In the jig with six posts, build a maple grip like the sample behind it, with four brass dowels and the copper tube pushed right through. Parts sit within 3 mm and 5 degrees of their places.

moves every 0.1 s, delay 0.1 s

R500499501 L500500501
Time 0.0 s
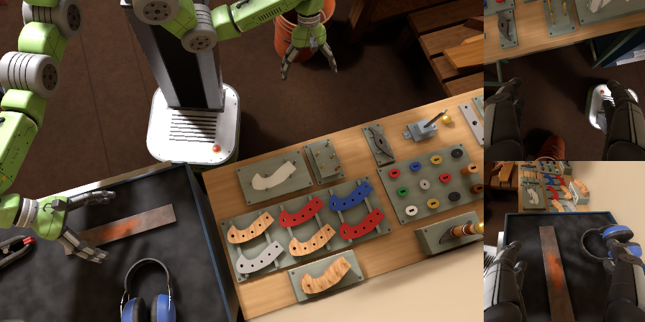C573 R418717275577564490506478403126t518426647i518574647m482574647r482426647e380684357 L550742392512590457401509493126t518574647i518426647m482426647r482574647e471707404

R493501505500500503500 L506499495498504496500
R483503510499499509500 L516498485494511490500
R472505516499498515500 L528496477490516483500
R464507521499498520500 L538493474488519476500
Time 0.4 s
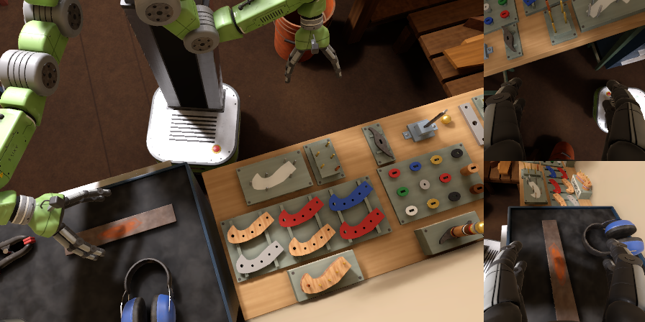C573 R412719278569572491510478403126t518426647i518574647m482574647r482426647e380684360 L556741386516584449402521504126t518574647i518426647m482426647r482574647e474711405

R458509523499497522500 L545488473487519471500
R456509524499497523500 L546484472487518469500
R456509524499497524500 L545480472488515468500
R457510524499497524500 L542477472489513468500
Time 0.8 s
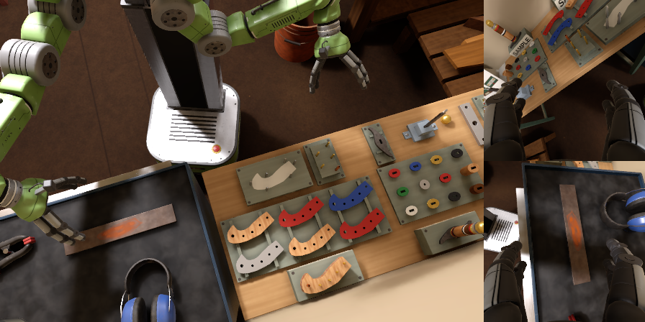C573 R394723287544589491520481404126t518426647i518574647m482574647r482426647e379685367 L575735374531564430423560520126t518574647i518426647m482426647r482574647e483718407

R456510524499497524500 L540473472490511467500
R456510523499498524500 L537471471490509467500
R456511524500498524500e503518517 L534468469489506467500e508505501
R457511524500497524500 L530466467489503468500
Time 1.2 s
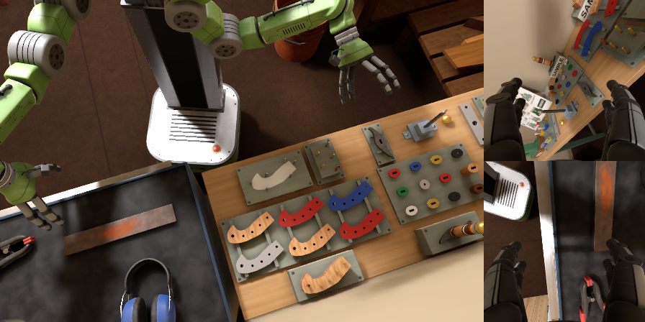C573 R375728297513599491528487405126t518426647i518574647m482574647r482426647e381690375 L591723360543535417460590517126t518574647i518426647m482426647r482574647e489721408

R456511524499497524500 L524465464489501470500
R456512524499497524500 L519465461489499471500
R460511522499498522500 L510466458488497474500
R468509518500498518500 L501468456487496478500
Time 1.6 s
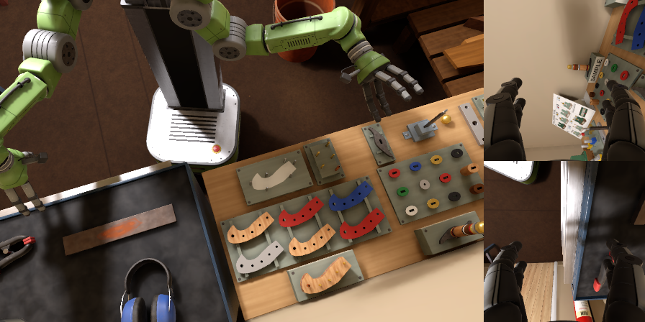C573 R359732305485598489534495406126t518426647i518574647m482574647r482426647e382697381 L599710346550507414495600505126t518574647i518426647m482426647r482574647e492723407

R478506512500499512500 L493474459487495484500
R489503506 L487482466489496490500
R497501503500500502500 L488491479493497496500
L493496492
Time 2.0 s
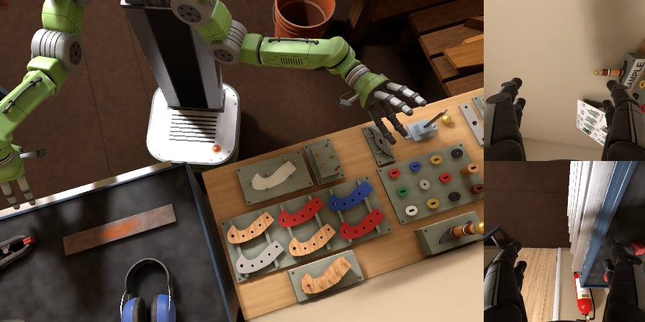C573 R351734309471595489535500406126t518426647i518574647m482574647r482426647e383704386 L596700330554483418514598489126t518574647i518426647m482426647r482574647e491726406

hold
hold
R500499501
hold
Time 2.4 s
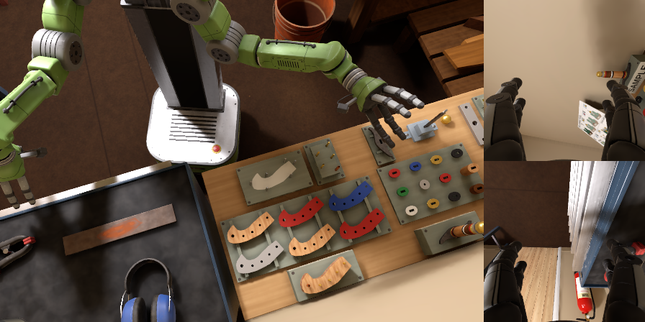C573 R352734309471595489535500406126t518426647i518574647m482574647r482426647e383704386 L595700330555482418514598488126t518574647i518426647m482426647r482574647e489726406

hold
L499498501
hold
hold
hold
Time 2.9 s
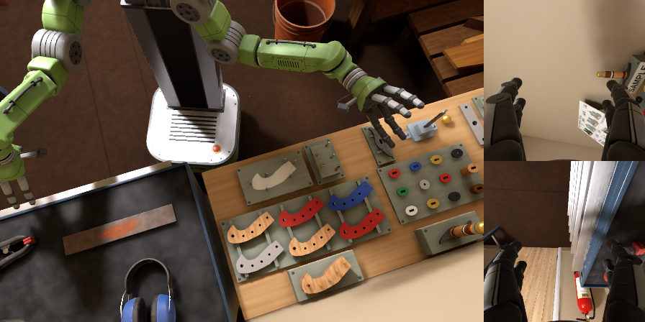C573 R352734309471595489535500406126t518426647i518574647m482574647r482426647e383704386 L595699330555482418514598488126t518574647i518426647m482426647r482574647e489726406

L499499501
L498496499498500499500
L496491495496500500500
L494486491494500500500
L491481487492500501500
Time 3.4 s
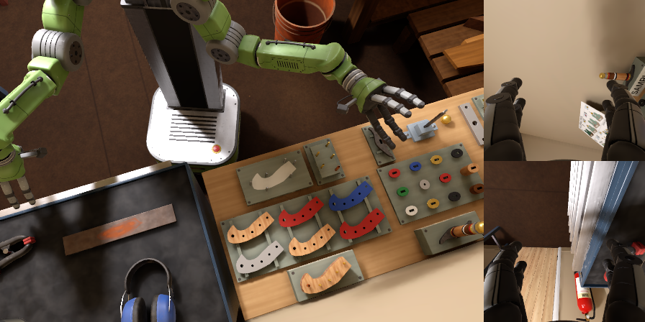C573 R352734309471595489535500406126t518426647i518574647m482574647r482426647e383704386 L594696327555478419514598483126t518574647i518426647m482426647r482574647e489726406

L488477484490499501500
L485473482487499502500
L481471480485499504500
L478469480484499506500
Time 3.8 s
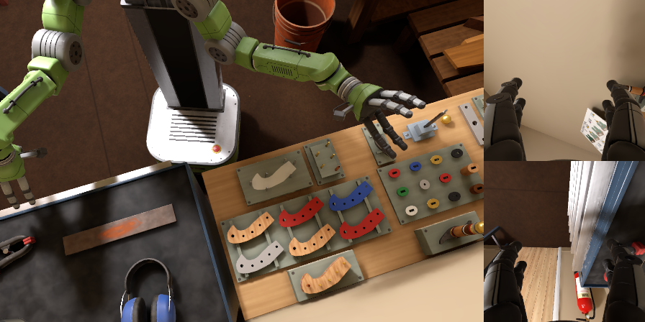C573 R352734309471595489535500406126t518426647i518574647m482574647r482426647e383704386 L588686320557467425511594467126t518574647i518426647m482426647r482574647e489726406

L475471481483500508500
L473471482481500510500
L470476482481500513500
L468481484482500516500e498496501
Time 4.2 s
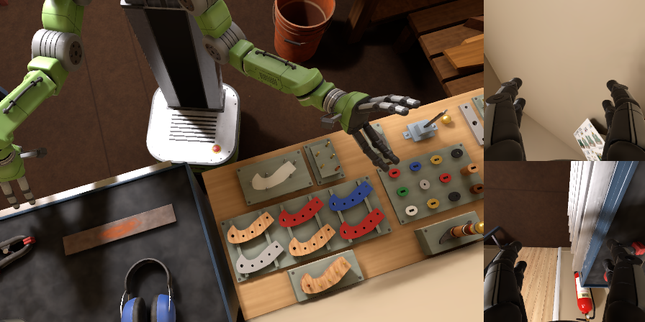C573 R352734309471595489535500406126t518426647i518574647m482574647r482426647e383704386 L579676313562458433500585447126t518574647i518426647m482426647r482574647e488725406

L465487485483501518500
L463495486485502522500
L460502487487503524500
L457510487489503527500
